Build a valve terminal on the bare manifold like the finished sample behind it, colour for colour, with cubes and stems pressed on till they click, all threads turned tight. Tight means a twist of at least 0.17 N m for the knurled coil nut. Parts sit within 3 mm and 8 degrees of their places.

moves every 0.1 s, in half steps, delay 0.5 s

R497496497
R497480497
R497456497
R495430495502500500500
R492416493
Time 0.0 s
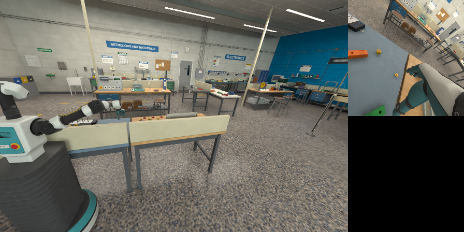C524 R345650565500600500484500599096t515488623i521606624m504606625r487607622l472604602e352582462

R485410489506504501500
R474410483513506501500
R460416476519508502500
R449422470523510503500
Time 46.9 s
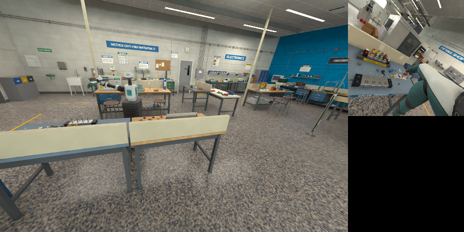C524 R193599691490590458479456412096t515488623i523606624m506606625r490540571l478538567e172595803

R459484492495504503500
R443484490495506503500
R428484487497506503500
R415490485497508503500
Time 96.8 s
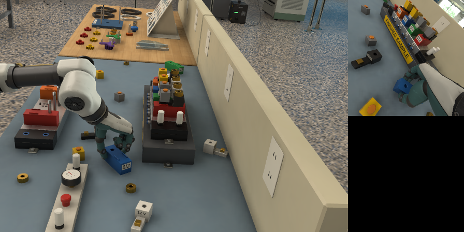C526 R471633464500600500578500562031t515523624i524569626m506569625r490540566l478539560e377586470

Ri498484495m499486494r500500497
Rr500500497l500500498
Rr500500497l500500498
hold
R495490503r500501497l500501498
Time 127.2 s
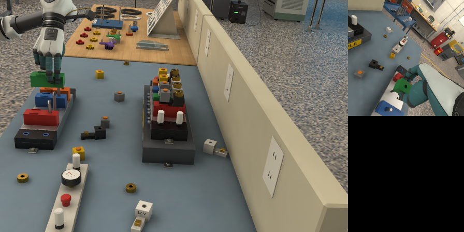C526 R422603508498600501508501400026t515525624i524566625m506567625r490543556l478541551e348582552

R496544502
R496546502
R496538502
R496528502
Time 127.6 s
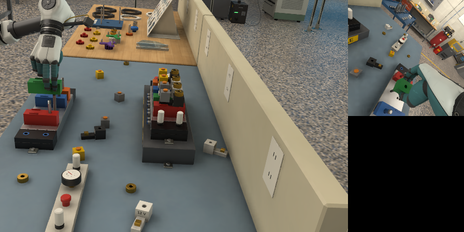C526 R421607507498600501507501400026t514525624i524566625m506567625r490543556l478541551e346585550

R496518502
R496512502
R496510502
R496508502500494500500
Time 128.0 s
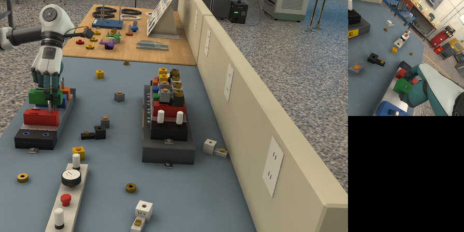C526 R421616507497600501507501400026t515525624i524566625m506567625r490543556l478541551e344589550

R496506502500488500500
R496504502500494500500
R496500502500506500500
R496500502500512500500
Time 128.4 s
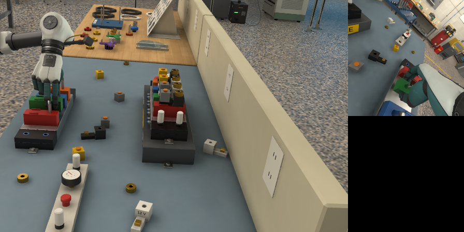C526 R421621507497600501507501400026t515525624i524566625m506567625r490543556l478541551e343591550

R495500503500514500500
R495500503500514500500
R496498502500512500500
R496498502500500500500
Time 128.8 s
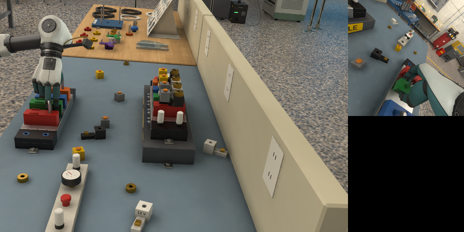C526 R421623507497600501510501401026t515525624i524566625m506567625r490543556l478541551e342593550

R495498503500488500500
R495498503500482500500
R496500502500482500500
R496502502500494500500
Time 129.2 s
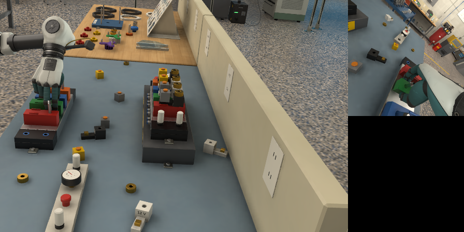C526 R421624507498600501501501400026t514525624i524566625m507567625r490543556l478541551e344590551

R496506502500506500500
R496506502500508500500
hold
hold
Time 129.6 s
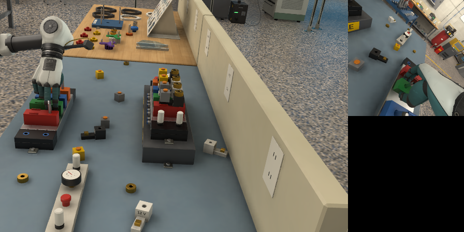C526 R421624507497600501509501400026t516525624i524566625m506566625r490543556l478541551e342592551

R496498502
R496492502
R496488502
R496482502500502500500
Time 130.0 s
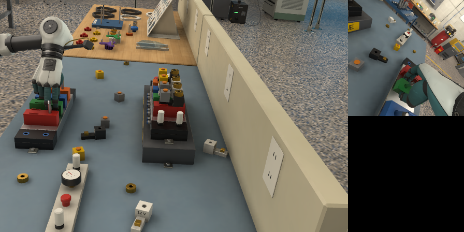C526 R421624507498600500507501400026t515525624i524566625m506566624r490543556l478541551e342592551

hold
hold
hold
hold
R496496502500508500500
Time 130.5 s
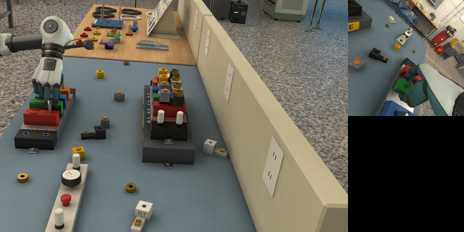C526 R421624507497600501507501400026t515525624i524566625m506566625r490543556l478541551e342592551

R496498502500516500500
R497500504t501529490
R497500504500500500500
R496498502500492500500
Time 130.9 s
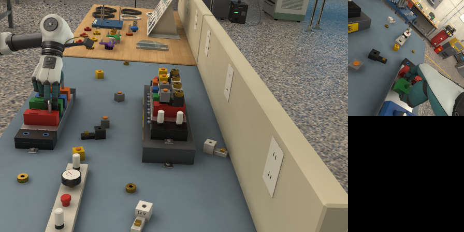C526 R421622507497600501506501400026t515525624i524566625m506566625r490543556l478541551e343591551

R494498501500490500500
R496498502500490500500
R496498502500488500500
R496496502500488500500
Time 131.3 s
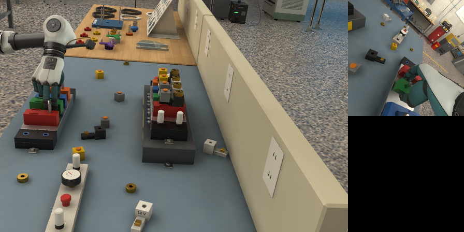C526 R421623507497600501499501400026t514525624i524566625m506567625r490543556l478541551e344589552

R495496503500488500500
R496496502500488500500
R496498502500492500500
R496498502500500500500
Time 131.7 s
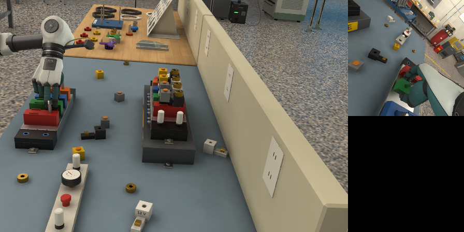C526 R421623507497600501505501400026t514525624i524566625m506567625r490543556l478541551e343591551

R496498502500510500500
R496498502500516500500
R496498502500518500500
R496498502500516500500
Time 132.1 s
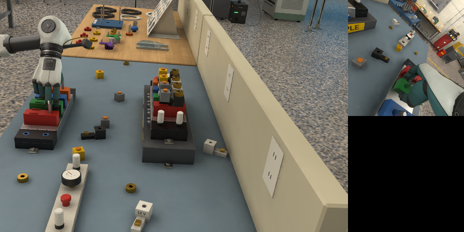C526 R421624507497600501513501401026t516525624i523566625m506566624r490543556l478541551e341593549

R495498503500514500500
R495502503500500500500
R495506503500486500500
R495506503500486500500
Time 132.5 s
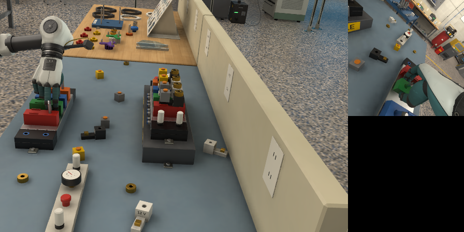C526 R421624507497600501506501400026t515525624i523566625m506566625r490543556l478541551e342592550

hold
hold
R496498502
R496492502
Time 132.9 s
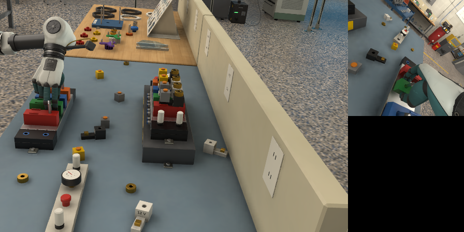C526 R421624507498600501502501400026t513525624i524566625m507567625r490543556l478541551e344590552

R496488502
R496482502
hold
hold
hold
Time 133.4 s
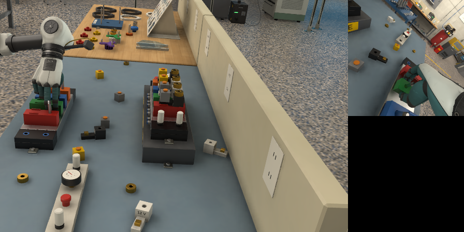C526 R421624507498600501506501400026t514525624i523566625m506567624r490543556l478541551e343591551

hold
R496496502500504500500
R495496503500508500500
R495498503500496500500
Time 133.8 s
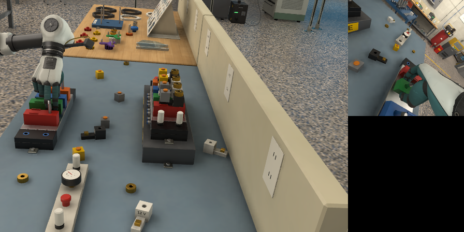C526 R421622507497600501506501400026t513525624i524566625m507567625r490543556l478541551e343591551

R496498502500482500500
R496500502
R496498502500498500500
R495498503500510500500
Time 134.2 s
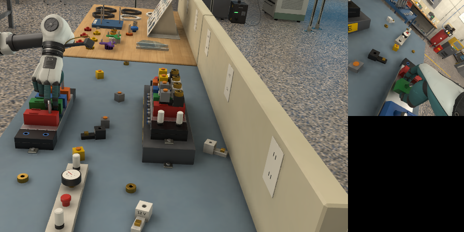C526 R421622507498600501504501400026t513525624i524566625m507567625r490543556l478541551e343591551

R495498503500514500500t504529490
R495500503500514500500
R495498503500514500500
R496498502500516500500
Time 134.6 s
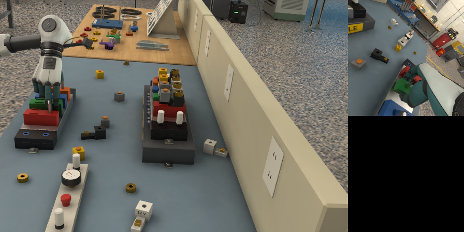C526 R421623507498600501511501401026t513525624i524566625m507567625r490543556l478541551e342593550

R496496502500516500500
R495496503500514500500
R495496503500512500500
R495498503501500502500t507528490m499485494
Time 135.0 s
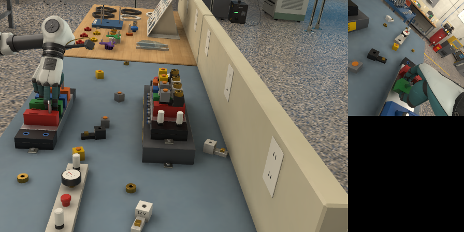C526 R421624507498600501502501400026t514525624i524566625m507567625r490543556l478541551e343591551

R495498503501486502500
R494498501502478499500
R494498501502476499500
R495498503500476500500
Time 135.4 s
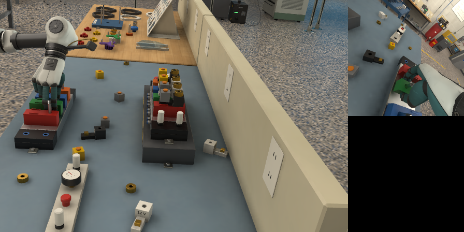C526 R421624507498600501492501400026t512526624i524566625m507568625r490543556l478541551e346587553

R496498502500482500500t504529490m499487495
R497502504500500500500
R497506504500518500500
R497506504500518500500
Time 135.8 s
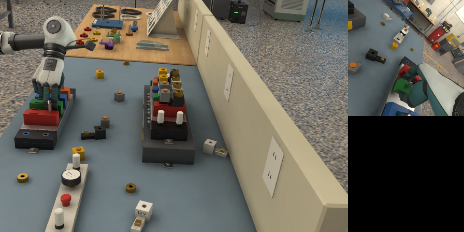C526 R421624507498600501502501400026t514525624i524566625m507567625r490543556l478541551e344589552

hold
hold
R496498502
R496492502
